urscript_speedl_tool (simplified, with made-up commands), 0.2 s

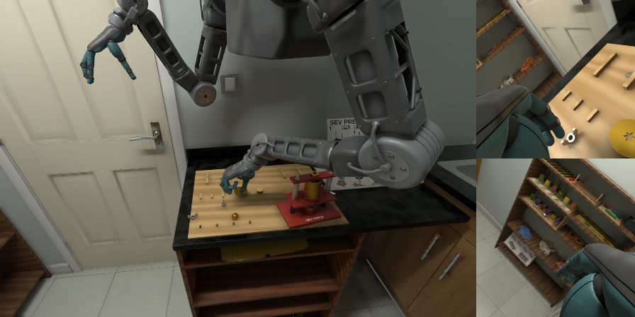R -385 124 695, 0 100 0, -94 0 -35, 96, tips 15 -12 123, 21 106 124, 4 106 125, -13 107 122. L -18 513 629, 0 100 0, 98 0 -18, 27, tips 15 -26 124, 24 -69 126, 6 -68 125, -10 -40 66. Base. Camera 1465, -1 51 86, 100 2 0

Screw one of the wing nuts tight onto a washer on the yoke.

right: speedl(in_tool([0.000, 0.000, 0.000, 0.00, 0.00, 0.00]), a=5)
right: rq_move(0)
right: set_thumb([0.000, 0.000, 0.000])
right: set_index([0.000, 0.000, 0.000])
right: set_middle([0.000, 0.000, 0.000])
right: set_ring([0.000, 0.000, 0.000])
left: speedl(in_tool([0.014, -0.150, 0.097, 0.01, -0.02, -0.82]), a=5)
left: rq_move(179)
left: set_thumb([0.000, 0.013, -0.001])
left: set_index([0.000, 0.005, 0.000])
left: set_middle([0.000, 0.000, 0.000])
left: set_ring([0.000, 0.000, 0.000])
set_base([0.000, 0.000, 0.00])
